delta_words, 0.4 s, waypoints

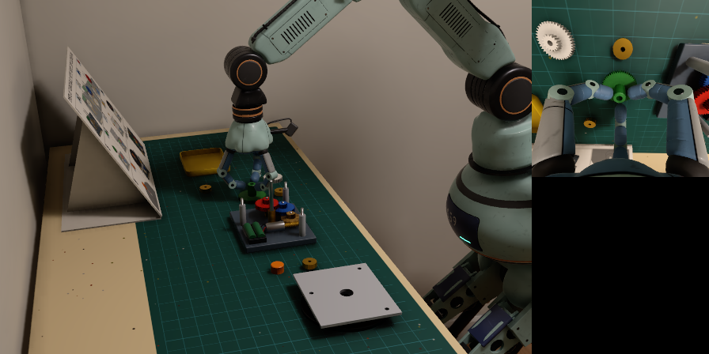R -48 596 1331, 1 100 0, -25 0 -97, 24, tips 0 -20 132, 18 10 132, -17 10 132. Base. Camera 621, -1 40 92, 100 3 0

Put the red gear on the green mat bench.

R right 12 up 58 near 40 close 7t500504499i494498498m504497498
